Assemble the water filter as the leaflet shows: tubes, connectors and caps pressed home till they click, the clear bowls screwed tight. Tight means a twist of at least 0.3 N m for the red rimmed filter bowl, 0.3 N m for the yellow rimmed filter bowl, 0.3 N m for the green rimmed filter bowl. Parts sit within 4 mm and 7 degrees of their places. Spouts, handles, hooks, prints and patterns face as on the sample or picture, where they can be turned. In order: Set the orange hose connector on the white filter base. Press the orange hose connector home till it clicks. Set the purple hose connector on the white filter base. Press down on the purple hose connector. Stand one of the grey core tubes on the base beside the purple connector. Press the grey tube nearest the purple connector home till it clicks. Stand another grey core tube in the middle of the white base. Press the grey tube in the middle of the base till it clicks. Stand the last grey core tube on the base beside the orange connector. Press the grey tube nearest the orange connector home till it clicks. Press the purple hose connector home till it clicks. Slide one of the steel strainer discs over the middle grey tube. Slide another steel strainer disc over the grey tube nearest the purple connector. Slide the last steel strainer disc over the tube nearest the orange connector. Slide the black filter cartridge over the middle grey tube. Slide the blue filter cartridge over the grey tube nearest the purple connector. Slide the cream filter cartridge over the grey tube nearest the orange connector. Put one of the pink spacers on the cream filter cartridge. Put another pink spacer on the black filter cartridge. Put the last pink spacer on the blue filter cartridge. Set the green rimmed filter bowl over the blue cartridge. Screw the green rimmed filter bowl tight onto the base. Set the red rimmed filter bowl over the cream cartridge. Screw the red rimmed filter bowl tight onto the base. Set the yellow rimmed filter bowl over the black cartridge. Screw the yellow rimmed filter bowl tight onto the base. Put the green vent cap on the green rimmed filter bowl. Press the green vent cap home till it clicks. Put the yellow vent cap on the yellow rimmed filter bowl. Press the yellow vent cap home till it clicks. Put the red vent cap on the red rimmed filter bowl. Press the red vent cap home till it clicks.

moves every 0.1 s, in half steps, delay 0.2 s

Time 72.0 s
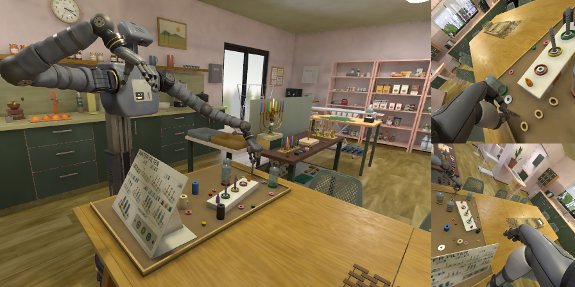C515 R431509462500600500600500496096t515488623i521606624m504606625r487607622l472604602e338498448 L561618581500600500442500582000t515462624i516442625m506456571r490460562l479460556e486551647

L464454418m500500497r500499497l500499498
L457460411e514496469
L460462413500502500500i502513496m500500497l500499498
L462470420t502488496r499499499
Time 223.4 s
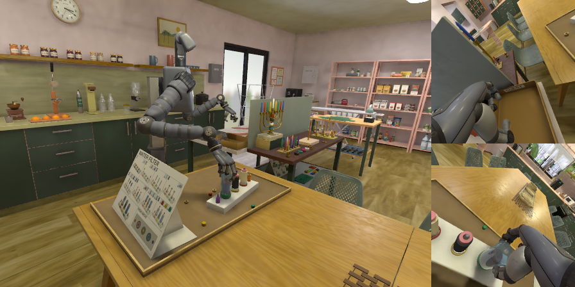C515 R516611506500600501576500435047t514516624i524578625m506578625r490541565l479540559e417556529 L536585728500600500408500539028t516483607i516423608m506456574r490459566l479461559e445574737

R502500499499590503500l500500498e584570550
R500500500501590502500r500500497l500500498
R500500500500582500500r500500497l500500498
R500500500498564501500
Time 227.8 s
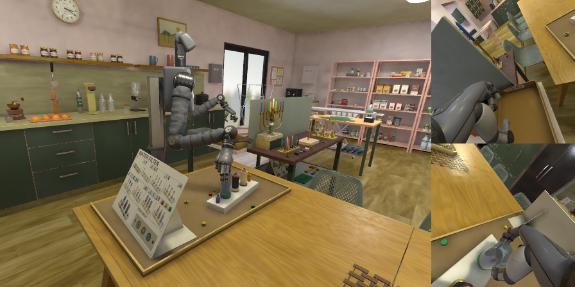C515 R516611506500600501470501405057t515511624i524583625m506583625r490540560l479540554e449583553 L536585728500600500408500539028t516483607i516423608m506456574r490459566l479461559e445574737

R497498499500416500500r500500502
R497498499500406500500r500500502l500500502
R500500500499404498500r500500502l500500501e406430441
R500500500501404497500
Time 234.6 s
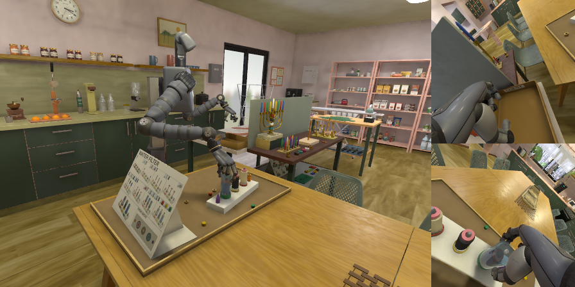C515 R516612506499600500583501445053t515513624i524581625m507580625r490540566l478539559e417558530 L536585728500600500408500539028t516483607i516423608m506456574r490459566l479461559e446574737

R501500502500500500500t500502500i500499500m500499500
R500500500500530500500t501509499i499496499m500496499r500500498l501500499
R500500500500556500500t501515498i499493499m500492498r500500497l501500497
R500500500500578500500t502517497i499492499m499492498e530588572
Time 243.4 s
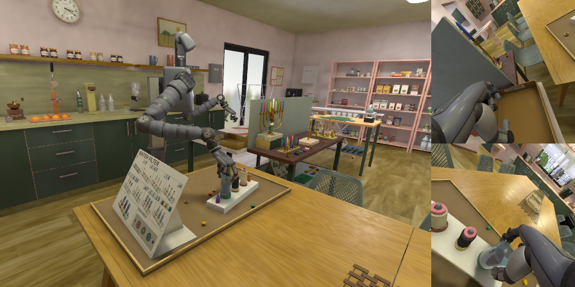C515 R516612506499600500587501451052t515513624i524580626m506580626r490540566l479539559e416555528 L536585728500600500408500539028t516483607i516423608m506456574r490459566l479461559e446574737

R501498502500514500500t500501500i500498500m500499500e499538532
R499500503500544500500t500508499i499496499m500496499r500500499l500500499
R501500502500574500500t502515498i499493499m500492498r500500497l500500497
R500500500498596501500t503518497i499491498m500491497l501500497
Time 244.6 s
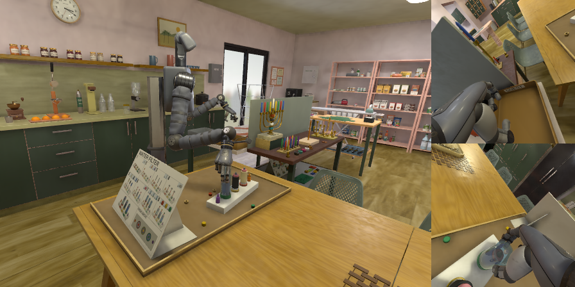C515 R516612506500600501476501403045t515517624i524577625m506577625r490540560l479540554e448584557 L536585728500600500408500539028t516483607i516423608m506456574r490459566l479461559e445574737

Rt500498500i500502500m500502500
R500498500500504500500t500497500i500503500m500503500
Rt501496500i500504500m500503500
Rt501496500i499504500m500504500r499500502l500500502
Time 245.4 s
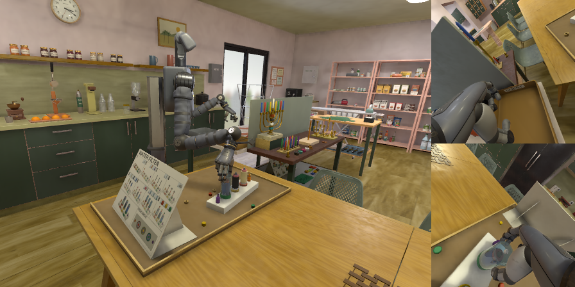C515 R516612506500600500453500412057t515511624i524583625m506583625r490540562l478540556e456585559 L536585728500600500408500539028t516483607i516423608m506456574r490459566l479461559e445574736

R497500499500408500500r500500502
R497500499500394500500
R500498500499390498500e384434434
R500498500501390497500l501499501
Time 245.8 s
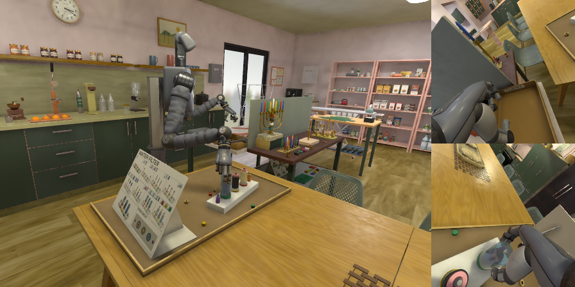C515 R516612506499600500509500400058t515510624i523583625m506583625r490540565l478540559e441582553 L536585728500600500408500539028t516483607i516423608m506456574r490459566l479461559e445574737

R500500500502390499500t500501500i500499500m500499500
R500498500501402497500t500505500i500495500m500495500
R501498497501420497500
R501498497501448497500t500505500i500495500m500495500e486424439
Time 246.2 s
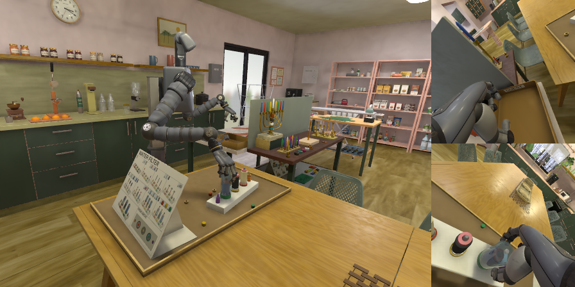C515 R516612506499600500578501437057t515511624i523583625m506582625r490540566l479539560e419565537 L536585728500600500408500539028t516483607i516423608m506456574r490459566l479461559e446574737

Rt500504500i500495500m500501500
R501500502499512498500t500499500i500499500
R499500503500542500500t500506500i500498500m500497499l500500499
R498500501500570500500t501513498i500495499m500492498r500500497l500500497
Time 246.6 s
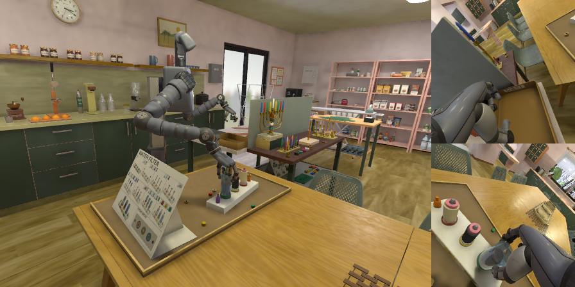C515 R516612505500600500593500462049t515515624i524578625m506579626r490540566l479539560e415550525 L536585728500600500408500539028t516483607i516423608m506456574r490459566l479461559e445574736

R500500500500594500500t501518497i499492499m500490498
R502500499500606500500t501516497i499491499r500500497l501500497e577602589
R502500499499610503500t501516497i499490499m500490498r500500497l501501497
R499500498499610503500
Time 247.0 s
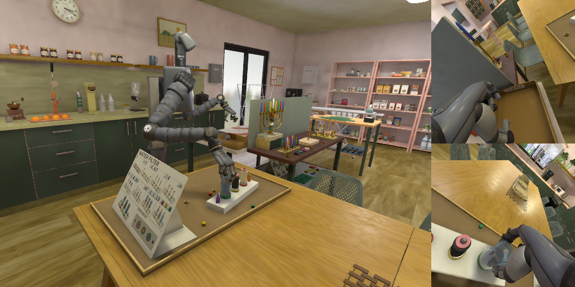C515 R516612506500600501567500425046t515517624i524578625m506578625r490540564l479539557e420567539 L536585728500600500408500539028t516483607i516423608m506456574r490459566l479461559e445574736

R499500498499610503500t502517497r500500497l500500498e621552556
R500498500501596502500r500501497l500500498
R500498500501574502500t501517497i498492499r500500498
R500498500501548502500t501508499i499496499m500496499r500500499
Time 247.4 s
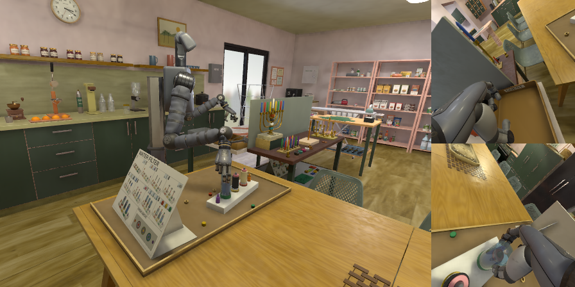C515 R516612506500600500483500401045t515517624i524577625m506577625r490540560l479540554e442583555 L536585728500600500408500539028t516483607i516423608m506456574r490459566l479461559e445574737

R498498501499526503500t500499500i501500500m500500499r500500502l500500501
R498500501498510501500t500498500i500501500m500501500r500500502
Rt500497500i500503500m500503500
Rt500497500i500504500m500504500
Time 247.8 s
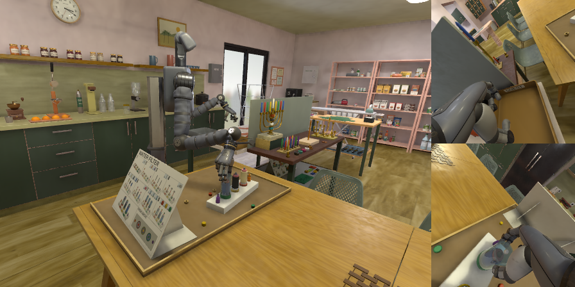C515 R516612506500600500454500411048t515515624i525578625m506578625r490540560l479540554e456585559 L536585728500600500408500539028t516483607i516423608m506456574r490459566l479461559e445574736

Rt500496500i500505500m500504500r500500502l500500502
Ri499503500
R500498500502492499500r500500502
R500498500502468499500r500500502l500500502e464494483
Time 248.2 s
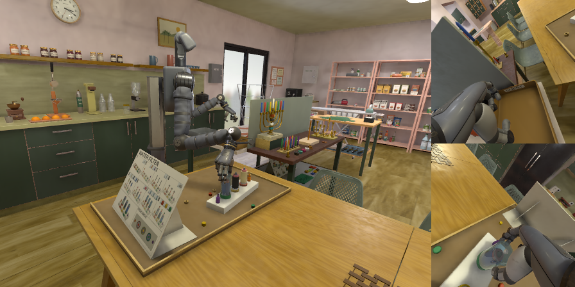C515 R516612506500600500454500411055t515512624i525582625m506582625r490540561l479540555e456585559 L536585728500600500408500539028t516483607i516423608m506456574r490459566l479461559e445574736

R499500498500442500500r500500502
R497502499500416500500r500500502
R499500498500398500500r500500502l500500502e384460451
R500498500499392498500
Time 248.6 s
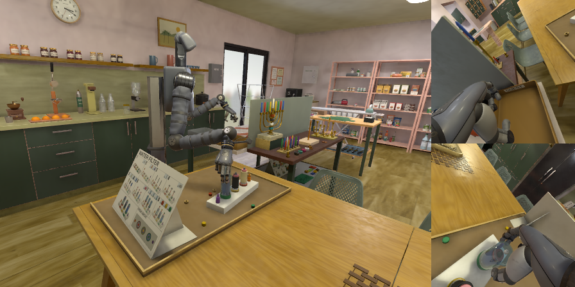C515 R516613506500600501482500402058t515510624i524583625m506583625r490540564l478540557e449584556 L536585728500600500408500539028t516483607i516423608m506456574r490459566l479461559e445574736

R500498500501390497500e390424425
R500500500501390497500l501499501
R500498500501396497500t500505500i500495500m500495500
R500498500501412497500
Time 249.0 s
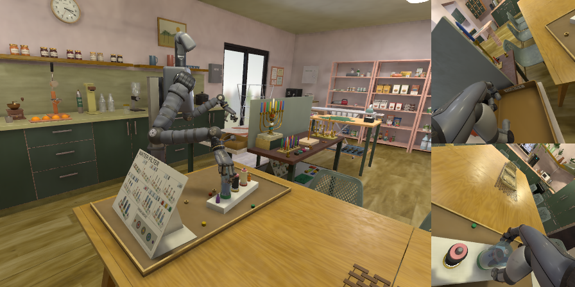C515 R516613506499600500549501413058t515510624i524583625m506583625r490540565l478540559e426573544 L536585728500600500408500539028t516483607i516423608m506456574r490459566l479461559e445574737

R501498497501436497500t500505500i500495500m500495500e480410427
R501498497499466498500t500504500i500499500m500501500
R500500500500498500500t500499500m500501500
R499500503500530500500t500505500i500498500m500498500
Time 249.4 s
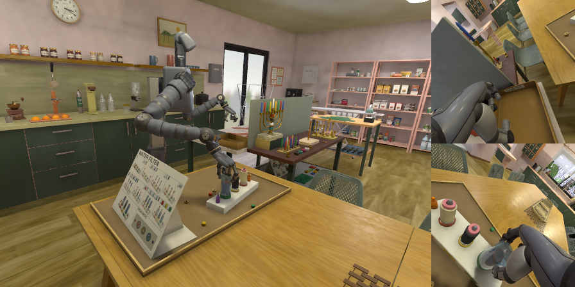C515 R516612505500600500593500462049t515515624i524579625m506578625r490540566l479539560e415552526 L536585728500600500408500539028t516483607i516423608m506456574r490459566l479461559e446574737

R501500502500560500500t501512499i499494500m500493499r500500498l500500498
R500500500500586500500t502518497i499491499m500491498r500500497l501500497
R500500500500602500500t502516497
R502500499500608500500t502517497i499489498m500490498r500500497l501501497e588594585
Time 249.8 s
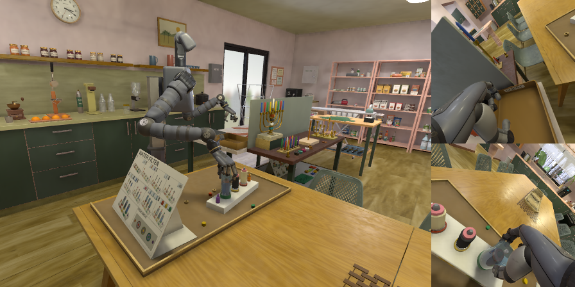C515 R516612506500600500578500438047t514516624i524578626m506578625r490540565l479539559e417559532 L536585728500600500408500539028t516483607i516423608m506456574r490459566l479461559e445574736

R502500499498610501500r500500497
R500500500499612503500t502517497l500500498
R500500500501606502500i499491499r500500497l500500498e620542548
R500498500501584502500
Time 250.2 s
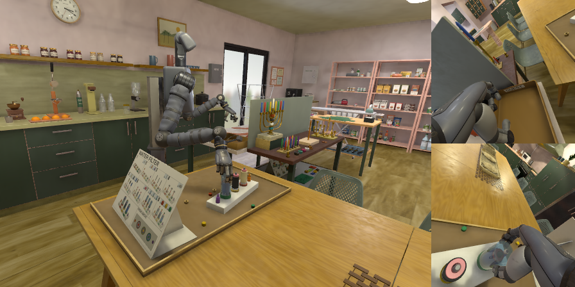C515 R516613506501600500511500401045t514517624i524577625m506577625r491540561l479540555e433579550 L536585728500600500408500539028t516483607i516423608m506456574r490459566l479461559e445574736

R500498500499560503500t501512499i499494500m500494499
R500498500499536503500t500503500i500499500m500499500r500500501l500500501
R500498500500516500500t500499500i500501500m500501500
R500500500500506500500t501498500i500502500m500502500
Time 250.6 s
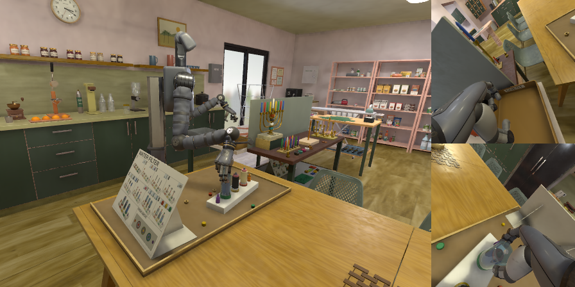C515 R516613506500600500457500410046t514517624i524577626m506577625r491540559l479539554e453585558 L536585728500600500408500539028t516483607i516423608m506456574r490459566l479461559e445574736

Rt501497500i500503500m500503500
Rt501496500i500505500m500504500r500500501
Rt501496500i500503500r500500503l500500502
Rr499501504l500500503
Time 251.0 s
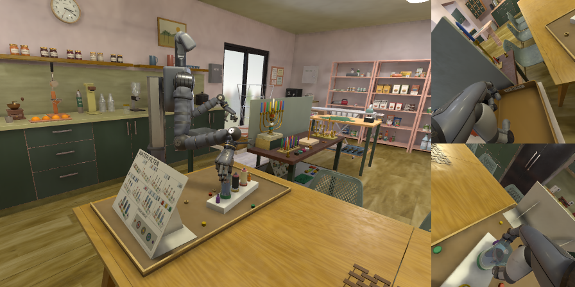C515 R516613506500600500453500412052t514514625i524580626m506580626r491540560l479539555e456585559 L536585728500600500408500539028t516483607i516423608m506456574r490459566l479461559e445574736

R500500500500486500500
R500500500500460500500r500500502l500500502
R497500499500432500500r500500502l500500502e419486470
R497500499500408500500
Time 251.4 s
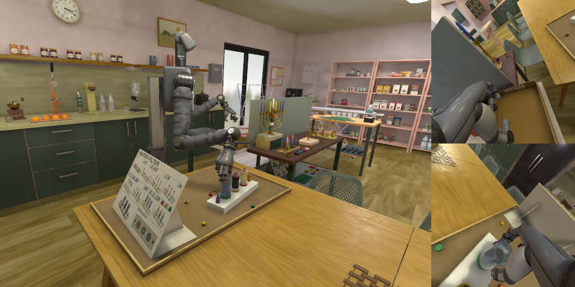C515 R517613506500600500460500408057t515510624i524583626m506582626r490540564l479539558e455585559 L536585728500600500408500539028t516483607i516423608m506456574r490459566l479461559e445574736

R497498499499394498500
R500498500501390497500e383434436
R500498500502390499500
R500500500502392499500
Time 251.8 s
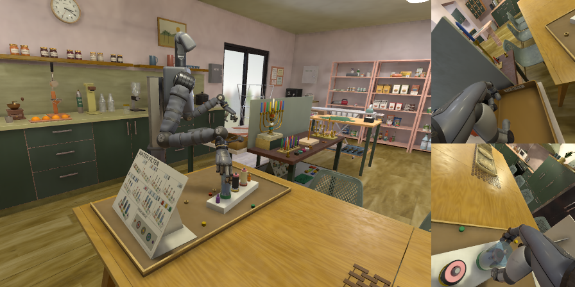C515 R516613506499600500527500404057t515510624i524583626m506582626r490540566l478539559e435580551 L536585728500600500408500539028t516483607i516423608m506456574r490459566l479461559e446574737

R500500500501400497500t500505500i500495500m500495500e436394406
R501498497501418496500
R502498499501444497500t500505500i500495500m500495500
Rt500504500i500494500m500499500
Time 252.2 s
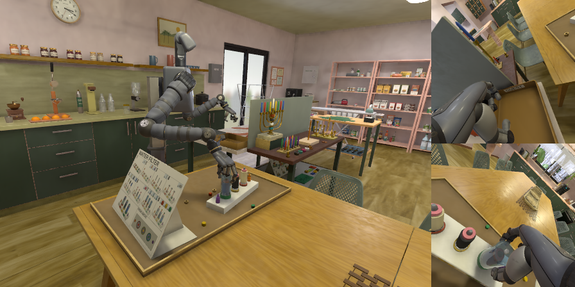C515 R516613506499600500585501448053t515512625i524580626m506580626r490540566l478539559e417560533 L536585728500600500408500539028t516483607i516423608m506456574r490459566l479461559e445574736

R501498502499508498500t500504500i500500499
R499498503500538500500t500506499i500497499m500497499
R499500503500568500500t502512498i499494499m500493498r500500497l501500498
R500500500500592500500t503517497i499490499m500490497
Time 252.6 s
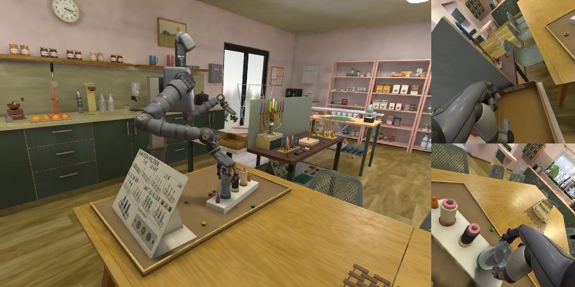C515 R516613506500600500590500457049t514515625i524578626m506578626r490540566l478539559e415552526 L536585728500600500408500539028t516483607i516423608m506456574r490459566l479461559e446574737

R502498499500606500500r500500497l501501497e573602590
R502498499498610501500i499489499m499490498r500500497
R502498499498612501500t502516497l501500498
R500498500499612503500t502517497r500500497l500500498e624556559
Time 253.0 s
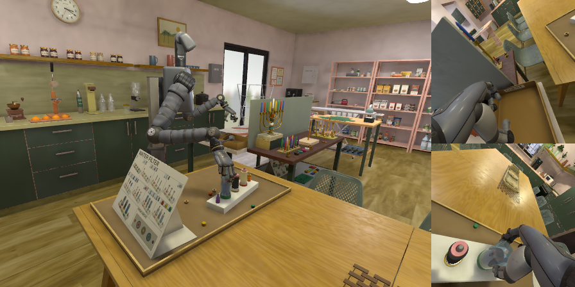C515 R516613506500600501544501410045t515517624i524577625m507577625r490540563l479540557e424572543 L536585728500600500408500539028t516483607i516423608m506456574r490459566l479461559e446574737

R501498502501600502500r500500497l500500498
R501498502501578502500
R501498502499552503500t501509499i499495499m500496499r500500499
R500498500498530501500t501500500i500499500m500499500r500500502l500500501
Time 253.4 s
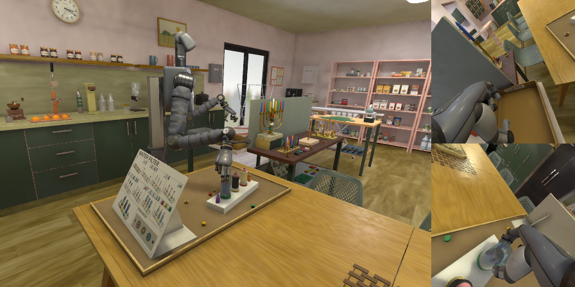C515 R516613506500600501478501402045t514516624i524577626m506576625r490540560l479540554e447584557 L536585728500600500408500539028t516483607i516423608m506456574r490459566l479461559e445574737

R500498500500514500500t500498500i500501500m500501500r500500502
Rt500497500i500503500m500502500
Rt500496500i500504500m500504500
Rt501496500i500505500m500505500r500500501l501500501
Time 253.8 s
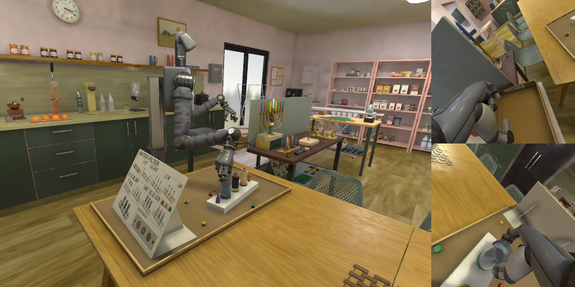C515 R516613506500600500454500411048t514515624i524578626m506578626r490540560l478540555e456585560 L536585728500600500408500539028t516483607i516423608m506456574r490459566l479461559e445574737

Rr500500502l501499502
R500500500500494500500t501499500l501499503
R500500500500472500500i499500500r500500502e463494486
R500500500500444500500r500500502l500500502
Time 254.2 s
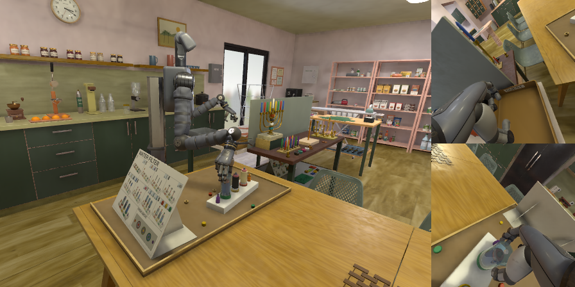C515 R516613506500600501454500411058t515510624i524583626m506583626r490540562l479540556e456585560 L536585728500600500408500539028t516483607i516423608m506456574r490459566l479461559e445574737

R497500499500416500500r500500502l500500502
R497500499500400500500r500500502e384462451
R498498501499392498500
R500498500501390497500
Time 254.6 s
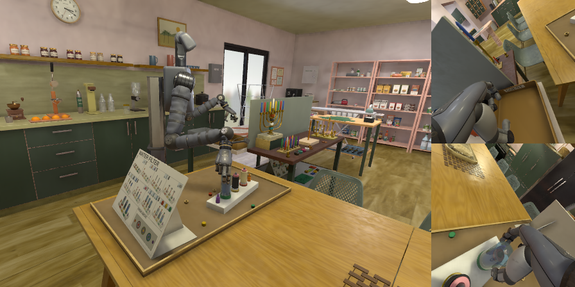C515 R516613506499600500499500400058t515511624i523583626m506583626r490540565l479539559e444583555 L536585728500600500408500539028t516483607i516423608m506456574r490459566l479461559e445574736

R500500500501390497500e403408416
R500500500501394497500t500506501i500496500m501495500
R499498498501410497500t500506501
R501496497501434497500t500505500i500496500m500495500
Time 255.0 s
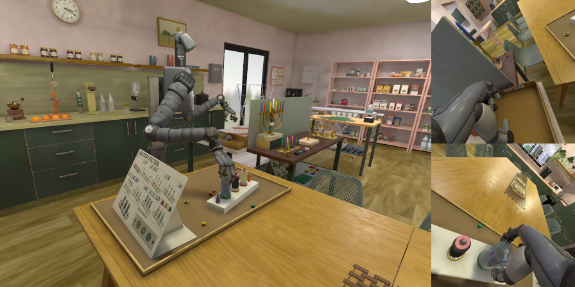C515 R516613506499600500571501430058t515511624i523583626m506583626r491540566l479539559e421568540 L536585728500600500408500539028t516483607i516423608m506456574r490459566l479461559e445574737

R501498497499464498500t500504500i500495500
R502498499500494500500t500499500i500495500m500500499
R501500502500528500500i500499500m500499500
R500500500500556500500t500507499i500497499m500496499l500500499
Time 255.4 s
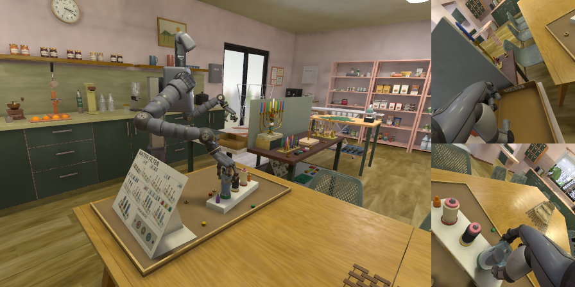C515 R516613506500600500593500463049t516515625i524578626m506578626r491540566l479539559e415551525 L536585728500600500408500539028t516483607i516423608m506456574r490459566l479461559e446574737

R498500501500582500500t501515498i499494499m500493499r500500497l500500497
R500500500500600500500t501519497i499491499m500491498
R500500500500608500500t501517497i499491499m500491498e587594587
R500500500499610503500t501518497i499489499m500489498r500500497l501501498
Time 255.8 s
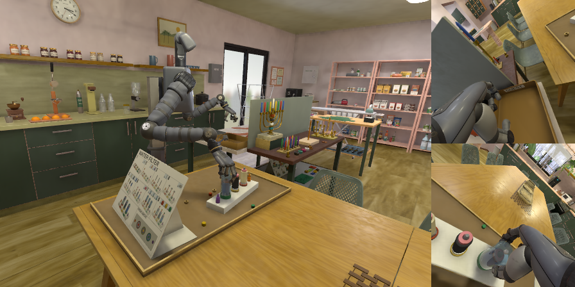C515 R516613506500600501567500426047t515516625i524577626m506578625r491540564l479539558e419564536 L536585728500600500408500539028t516483607i516423608m506456574r490459566l479461559e446574737

R500500500499610503500i499490498l501501498e618560561
R500500500499604503500r500500497l501501498
R500500500501584502500r499500497l500500498
R498498501501562502500t501513498i499493499m500493498r500500498
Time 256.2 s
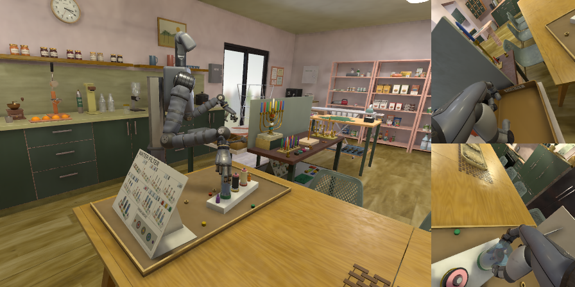C515 R516613506501600500493500400046t515516625i524576626m507577626r491540561l479540555e439581553 L536585728500600500408500539028t516483607i516423608m506456574r490459566l479461559e445574737

R498498501501536502500t500504500i500498500m500498500r500500501l500500501
R500500500501518502500t500499500i500501500m500501500
Rt500498500i500502500m500502500
Rt500497500i500503500m500503500
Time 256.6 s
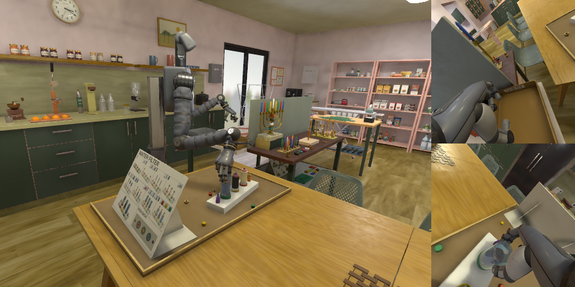C515 R516613506500600501455501411047t515516625i524577626m507578626r491540560l479540554e455585560 L536585728500600500408500539028t516483607i516423608m506456574r490459566l479461559e445574736

Rt500495500i500504500m500504500
Ri499504500m500504500r500500502l500500502
Rt500498500m500502500
R497500499500488500500e481498490
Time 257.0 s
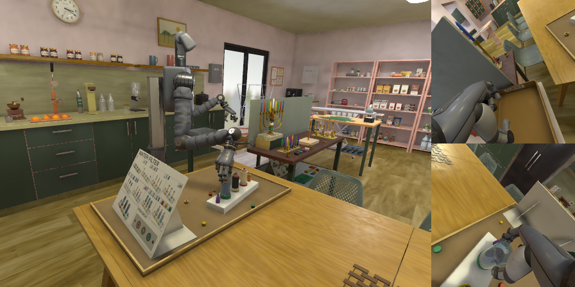C515 R516613506500600501453501412055t515512625i524581626m507582626r491540561l479540555e457585560 L536585728500600500408500539028t516483607i516423608m506456574r490459566l479461559e445574736

R498500501500462500500r500500502l500500502
R500498500499434498500
R500498500499410498500r500500502e396472461
R499500498500396500500r499500502l500499501
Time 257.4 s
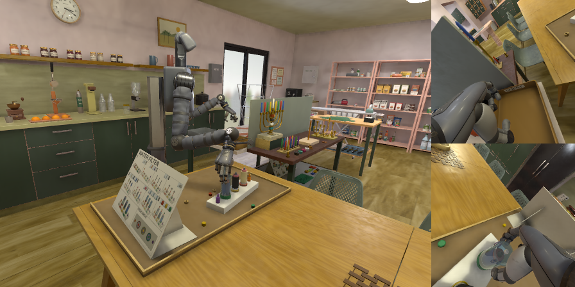C515 R516613506500600501470500404058t515511625i524583626m507583626r491540563l479540558e452585558 L536585728500600500408500539028t516483607i516423608m506456574r490459566l479461559e445574737

R500500500500392500500
R500500500501390497500e393420424
R500498500501390497500l501500501
R500498500501398497500t500504500i500495500m499494500
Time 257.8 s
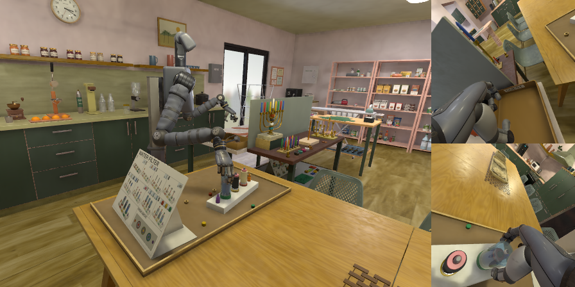C515 R516613506499600500543501410058t515511625i524583626m507583626r490540566l478539559e430577548 L536585728500600500408500539028t516483607i516423608m506456574r490459566l479461559e446574737

R499498498501416497500
R501498497501442497500m500494500
R502498499501472497500t500504500i500495500m500499500
R501498502499504498500i500500499
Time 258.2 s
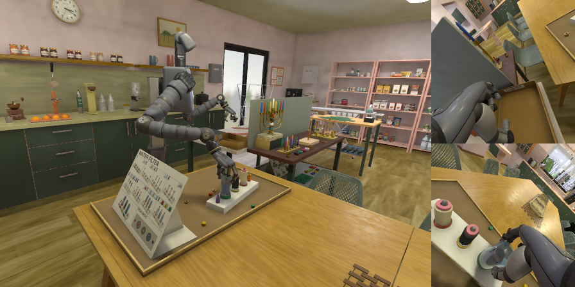C515 R516613506499600500588501452052t515513625i524580626m506580626r490540566l479539560e416556529 L536585728500600500408500539028t516483607i516423608m506456574r490459566l479461559e446574737

R499498503500536500500t500505499i500498500m500496499
R501500502500566500500t502519497i499491499m500489497r500501498l500500498
R502500499500590500500t504531492i498483497m500482494r500500497e544600586
R500500500500604500500t505535490i498481496m500480494l501500497
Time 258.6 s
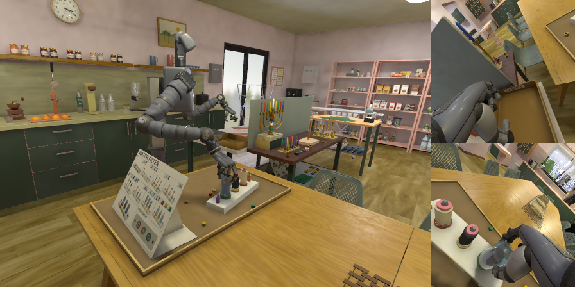C515 R516613506500600500585500448048t514516625i524579625m506578626r490540566l479539560e415555529 L536585728500600500408500539028t516483607i516423608m506456574r490459566l479461559e446574737

R500500500500610500500t505537488i498480495m499479493r500500497
R503498501499612503500r500500497l501501498e611574572
R503498501499612503500l500500498
R502498499498602501500m500480494r500500497l500500498
